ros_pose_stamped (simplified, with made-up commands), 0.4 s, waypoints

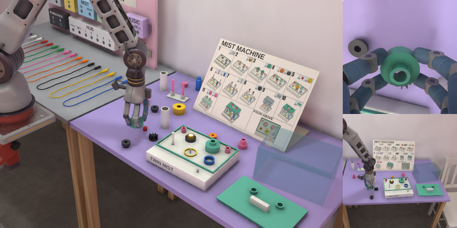R 586 -344 830, -1 1 -100, 91 40 0, 29, tips 19 -22 146, 18 23 146, -18 23 146, -18 -23 146. Base. Camera -265 -1258 1634, 64 56 -53, 67 -74 3
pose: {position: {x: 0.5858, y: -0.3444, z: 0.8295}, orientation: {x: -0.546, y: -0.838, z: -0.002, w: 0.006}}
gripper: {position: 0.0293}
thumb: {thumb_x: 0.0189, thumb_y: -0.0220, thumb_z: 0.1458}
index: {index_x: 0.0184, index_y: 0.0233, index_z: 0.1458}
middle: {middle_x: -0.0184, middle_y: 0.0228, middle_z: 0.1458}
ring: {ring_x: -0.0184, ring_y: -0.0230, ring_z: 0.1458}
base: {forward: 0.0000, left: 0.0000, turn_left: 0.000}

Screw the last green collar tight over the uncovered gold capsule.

pose: {position: {x: 0.6193, y: -0.4272, z: 0.8544}, orientation: {x: -0.217, y: -0.976, z: 0.000, w: 0.005}}
gripper: {position: 0.0149}
thumb: {thumb_x: 0.0181, thumb_y: -0.0012, thumb_z: 0.1369}
index: {index_x: 0.0184, index_y: -0.0066, index_z: 0.1328}
middle: {middle_x: -0.0184, middle_y: -0.0062, middle_z: 0.1338}
ring: {ring_x: -0.0184, ring_y: 0.0060, ring_z: 0.1338}
